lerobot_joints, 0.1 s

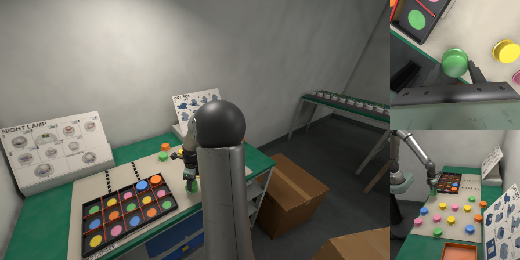R joints 23 23 3 115 -2 42 -63, 463 -156 96, 0 0 -100, 70 -71 0, 57. Torso joints 474. Base. Camera 9 103 709, 73 -45 -52, -52 -85 0
{"j1.pos": 23.1, "j2.pos": 22.6, "j3.pos": 3.4, "j4.pos": 115.4, "j5.pos": -2.0, "j6.pos": 41.9, "j7.pos": -62.9, "grip.pos": 52, "t1.pos": 474.1, "forward.pos": 0.0, "left.pos": 0.0, "turn_left.pos": 0.0}

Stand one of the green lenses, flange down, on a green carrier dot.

{"j1.pos": 18.9, "j2.pos": 21.0, "j3.pos": 4.1, "j4.pos": 116.7, "j5.pos": -2.3, "j6.pos": 42.3, "j7.pos": -57.9, "grip.pos": 46, "t1.pos": 474.0, "forward.pos": 0.0, "left.pos": 0.0, "turn_left.pos": 0.0}
